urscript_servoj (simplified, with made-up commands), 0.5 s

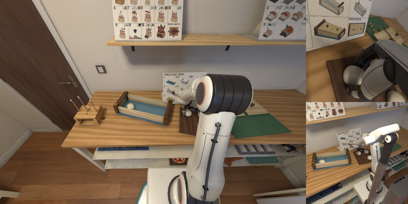R joints 6 21 116 -72 39 93, 623 -152 915, 1 -1 -100, 52 -85 2, 48, tips 22 31 177, 34 101 178, 9 100 178, -14 59 83, -31 58 75. Torso joints 544. Base. Head 0 44. Camera 24 156 1615, 72 0 -70, 0 -100 0
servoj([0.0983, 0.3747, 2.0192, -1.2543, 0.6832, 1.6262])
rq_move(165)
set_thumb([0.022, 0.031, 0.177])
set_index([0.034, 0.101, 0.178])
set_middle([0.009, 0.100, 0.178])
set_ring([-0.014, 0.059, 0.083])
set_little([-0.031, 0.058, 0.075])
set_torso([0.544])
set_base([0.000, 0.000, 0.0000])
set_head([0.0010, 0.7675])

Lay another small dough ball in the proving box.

servoj([0.0556, 0.2023, 1.9530, -1.0641, 0.8772, 1.2969])
rq_move(191)
set_thumb([0.022, 0.033, 0.177])
set_index([0.033, 0.099, 0.178])
set_middle([0.009, 0.097, 0.177])
set_ring([-0.014, 0.058, 0.089])
set_little([-0.030, 0.056, 0.081])
